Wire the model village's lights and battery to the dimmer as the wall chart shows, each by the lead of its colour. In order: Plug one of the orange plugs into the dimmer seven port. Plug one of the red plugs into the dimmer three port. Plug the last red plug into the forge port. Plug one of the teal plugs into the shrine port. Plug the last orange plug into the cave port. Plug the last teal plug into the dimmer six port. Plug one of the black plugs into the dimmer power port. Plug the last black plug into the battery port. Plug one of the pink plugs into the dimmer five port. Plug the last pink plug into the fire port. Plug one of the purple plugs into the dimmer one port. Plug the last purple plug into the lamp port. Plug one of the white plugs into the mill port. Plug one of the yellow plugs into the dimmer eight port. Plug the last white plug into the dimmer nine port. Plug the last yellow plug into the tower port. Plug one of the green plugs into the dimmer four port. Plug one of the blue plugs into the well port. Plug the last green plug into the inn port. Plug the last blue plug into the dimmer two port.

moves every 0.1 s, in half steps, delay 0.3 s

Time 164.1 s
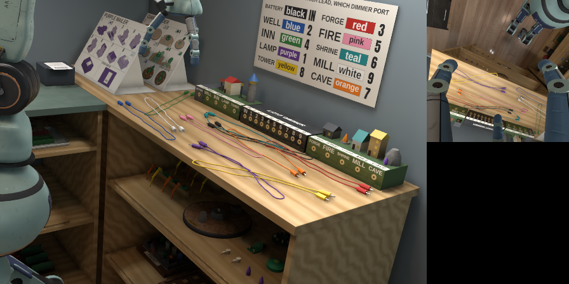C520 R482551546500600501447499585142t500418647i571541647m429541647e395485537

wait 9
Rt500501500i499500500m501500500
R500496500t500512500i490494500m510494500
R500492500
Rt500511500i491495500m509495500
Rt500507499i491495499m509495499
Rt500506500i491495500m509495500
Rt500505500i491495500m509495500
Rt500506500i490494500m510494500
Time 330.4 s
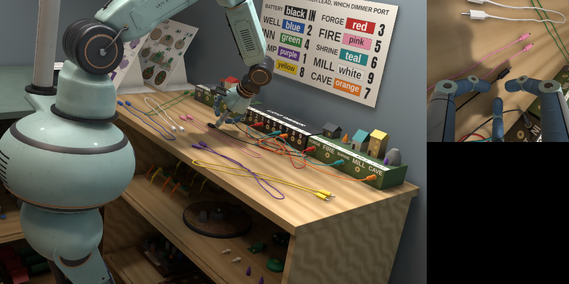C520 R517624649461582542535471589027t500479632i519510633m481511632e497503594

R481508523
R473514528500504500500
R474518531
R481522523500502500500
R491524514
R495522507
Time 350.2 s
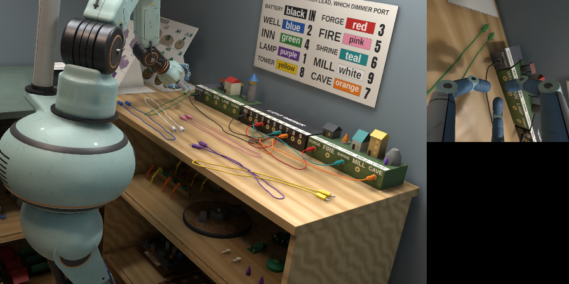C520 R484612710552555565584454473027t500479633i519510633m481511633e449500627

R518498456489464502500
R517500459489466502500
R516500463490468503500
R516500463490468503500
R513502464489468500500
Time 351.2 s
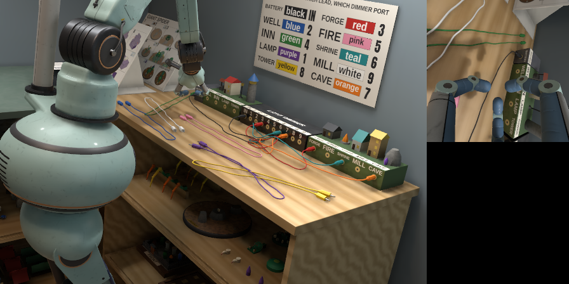C520 R491611687504570571582457539027t500479633i519510633m481511633e470489607

R514510461489466502500
R516510457489462502500
R517514453487458502500
R518520451485456501500
R513532464489464502500
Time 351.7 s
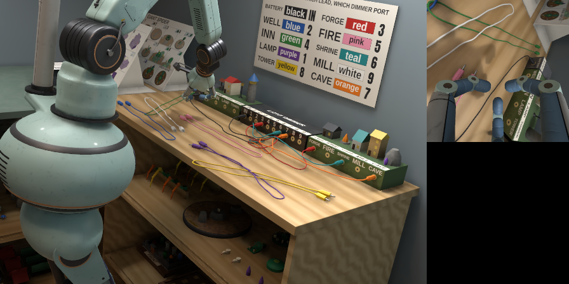C520 R494613677483576563567462564027t500479633i519510633m481511633e477490602

R505540481493476502500
R498538493496488501500
R497528503498496499500
R497516503
hold
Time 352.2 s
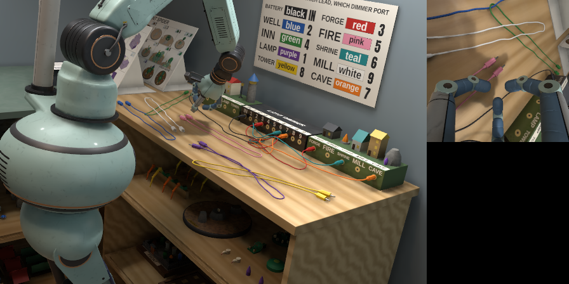C520 R497620667463581546542471586027t500479633i519510633m481511633e485497602

hold
R491502514500490500500
R481508529501478498500
R476512536499472497500
R474514537498472499500
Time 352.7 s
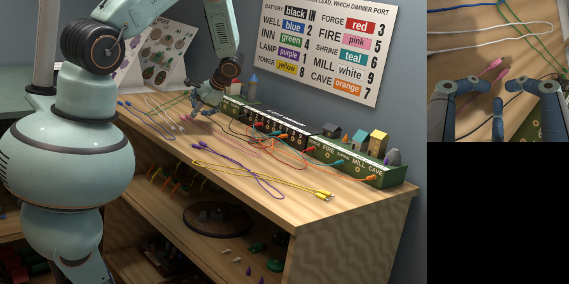C520 R497624667463582544541471587027t500479633i519510633m481511633e486499604

R482520527500482500500
R492524516
R504516512502508501500
R514506516500518500500
R517502517500526500500
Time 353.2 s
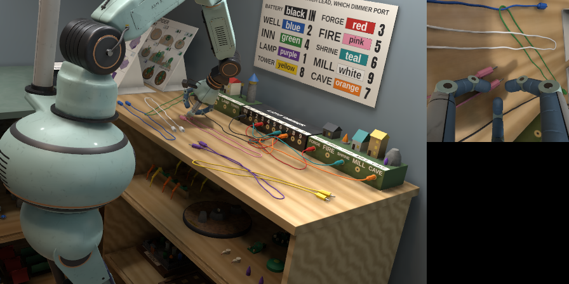C520 R491627675455582535521472594027t500479633i519510633m481511633e485506611

R515502516500528500500
R510504508500518500500
R504506499501508498500
R501508492
R500506489
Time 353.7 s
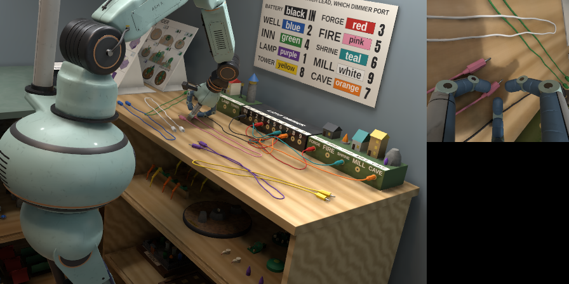C520 R494629679460582541534471590027t500479633i519510633m481511633e486507612

R498506493
Rt500498501
hold
Rt500497502m500499500
Rt500503502i495497500m504497500
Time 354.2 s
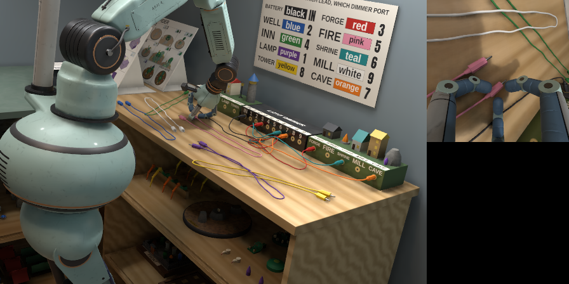C520 R495631678464582544539471587025t500481632i519510633m482511633e486507612

Rt500504501
Rm504497500
R499504502502500501500t500504500i495497500m505497500
Rt500504500i495497500
Ri495497500m505497500
Rt500500499i498499498m501499498
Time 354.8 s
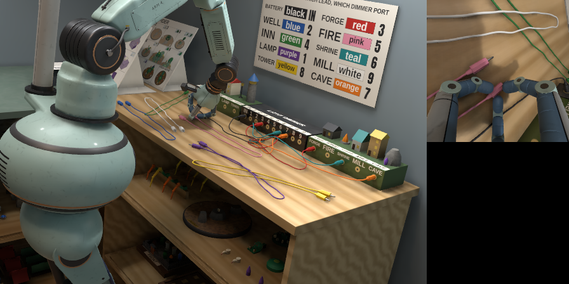C520 R494631677463582543539472587017t500484632i514508633m485509633e486507612

Rt500502497i495498496m504497496
Ri495497496m504497496
R500496500i496498498
R501486498t500503498m505497496
R500478500t500504498i499500500m505496496
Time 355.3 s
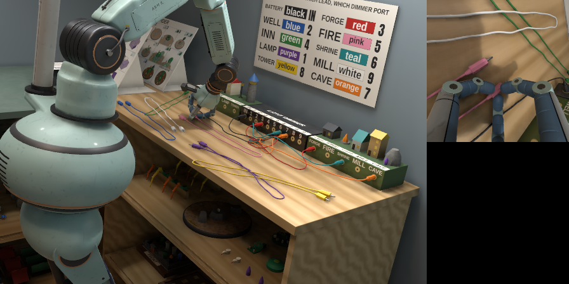C520 R494631678463582544540471587012t500485632i512506632m488507633e486507612

R500472500t500503498i501500501m504496497
R500472500
R500476500
R500486500
hold
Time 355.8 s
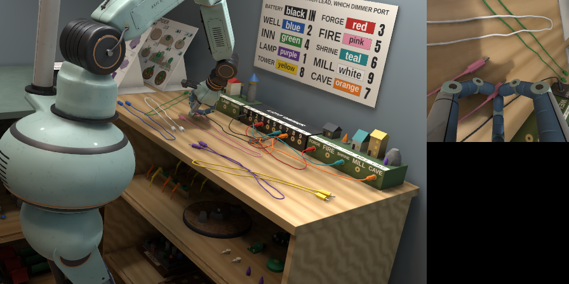C520 R494627678463582544539471587009t500486632i509505630m488508632e485504610

hold
R506486496i500501501m503495496
R512472491500502500500
R524458481501510496500
R537450469502522494500
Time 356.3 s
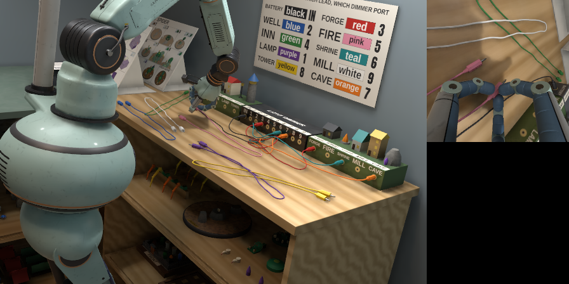C520 R494623678463582544539471587010t500486632i509505631m488508632e484502609

R549450458504540489500
R558460451504554484500
R559470449504556484500
R556478452504554484500t500504498i500499500m505494496
R549486458503546486500t500505497
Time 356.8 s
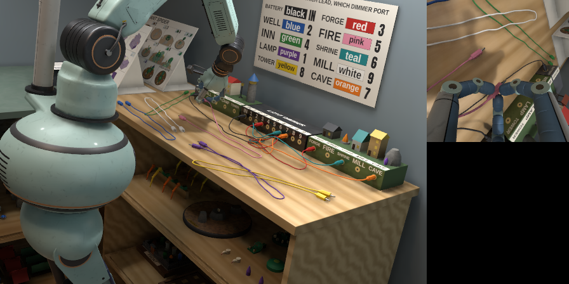C520 R503612672475582551552467579010t500486632i509506632m488507632e481492600

R541492464502540488500m505494495
R534496472502534488500t500504497
R530498477502530490500
R527500478501528492500m505494496
R526502480501526492500t500504498i501500501m504495497
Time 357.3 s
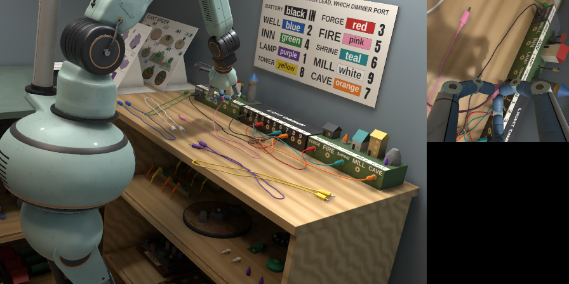C520 R518607659512581557577456546010t500486632i510505632m488507632e476482591

R526502480501524492500
R528504481503524492500
R529506479503528492500m504495496
R532508476502532490500
R537512473502536488500
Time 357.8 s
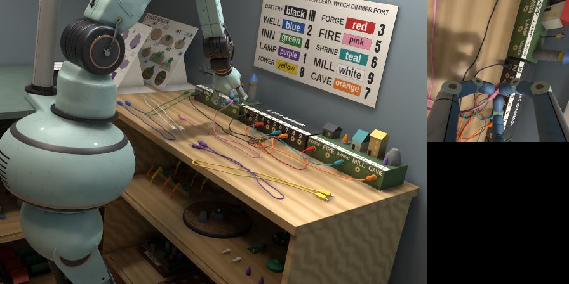C520 R526607653532579552583450526011t500485632i510505632m488507633e475481590

R544518467503540486500t500505496i499500499m505494495
R552526462504548484500
R558534457504554484500
R558542464504550484500t500504497
R554544475503542486500
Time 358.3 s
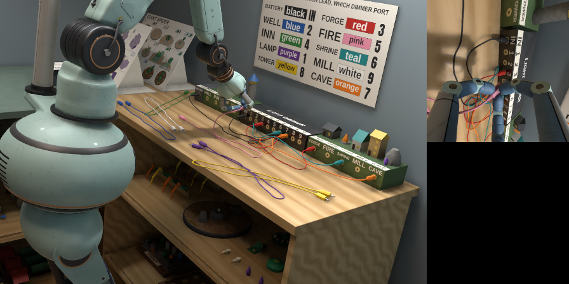C520 R537610646553574541581442499011t500486632i510505632m488507632e477484593

R545542493503526491500
R535540509501512496500
R525530513
R517520512i500500501
R508510507t500503499i496498498m505497497
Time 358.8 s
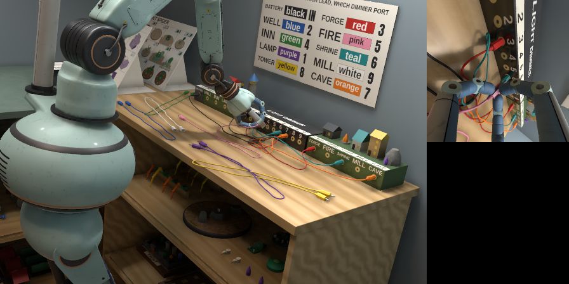C520 R551620637573566519568434468010t500486632i510505632m488507632e485497603

Ri497499498
hold
hold
R504498506500498500500
R509498510500496500500
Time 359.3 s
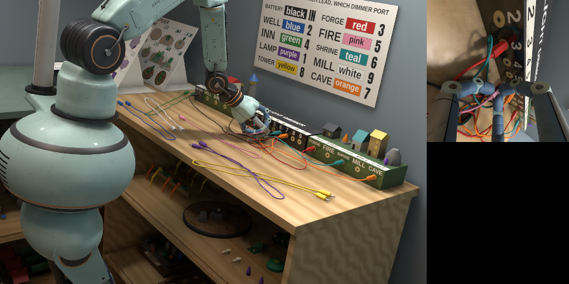C520 R555625640574566517567434466010t500486632i509505631m488507632e488502605

R511498510500496500500
R510500508
R507500505
R503500503
R501500503505498491500
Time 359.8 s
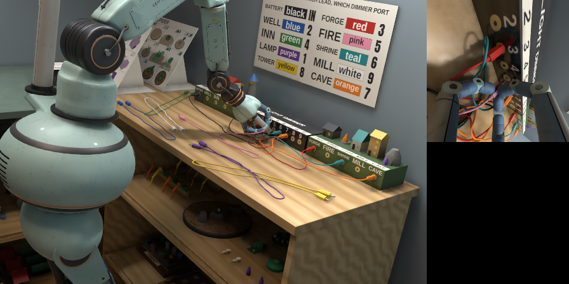C520 R556625641573566519568434468009t500486632i508504630m489508632e488503605

R499500502512494485500
R499498502513494481500t500502499i500500501m503497498
R499498502514494479500
R499500502514492479500
R499500502513492481500
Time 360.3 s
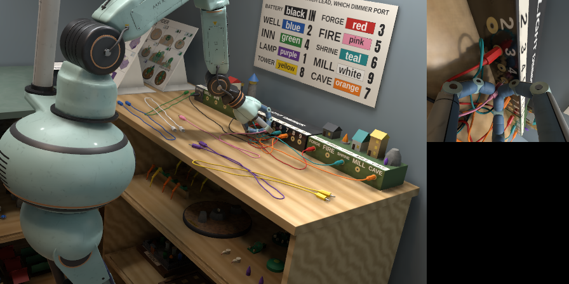C520 R558625642576561523565432467008t500486632i507504630m489508632e489504606

R500500500509496488500t500503499
R502500501t500504498i499499499m505496497
Rt500503498m504496497
Rm504496498
Rt500504498i499499500m505495497
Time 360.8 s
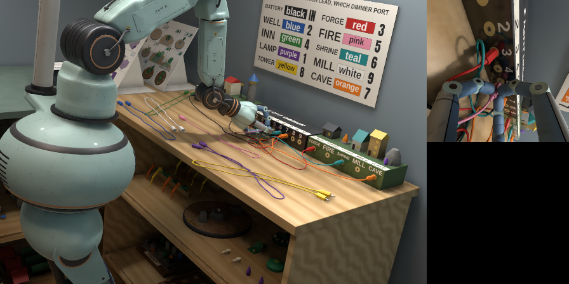C520 R558624643583545533555426462009t500486633i508504631m488508633e492510607

Rt500505497i497498498m507494495
Rt500506497i496498498m508494494
Rt500507496i496498497m509493493
R503502503t500508496i496498497m510493493
R505502504
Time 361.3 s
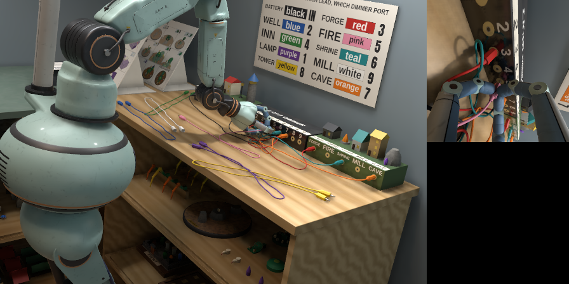C520 R558624643583544533555426462008t500486632i506503630m488508633e493510607

R507502505
R509502505
hold
R507500505
hold
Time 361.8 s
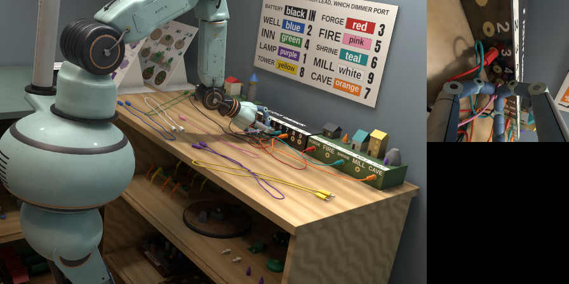C520 R558624643583545533555426462007t500487633i505503629m489509633e493511607

hold
R502500501i497498499m509492493
Rt500503497i502501501m504495496
R500500500t500498499i507504503m499498498
Rt500497500i509505504m497499499
Rt500497500m496499499
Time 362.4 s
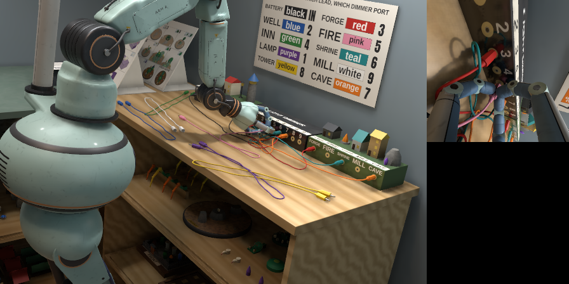C520 R559624643583545533555426462006t500487633i505503629m489509633e493511607

R500502500t500498500m497500500
hold
R498502499t500499500
R492500493m498500501
R483500488
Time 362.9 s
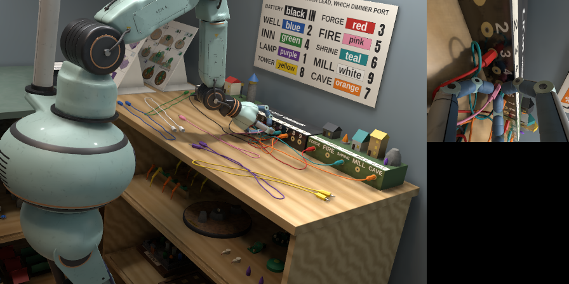C520 R559624643583544533555426462016t500484633i513508632m486508632e493511608

R486502486500496500500
R491504488499492502500m501500500
hold
hold
Rt500499501
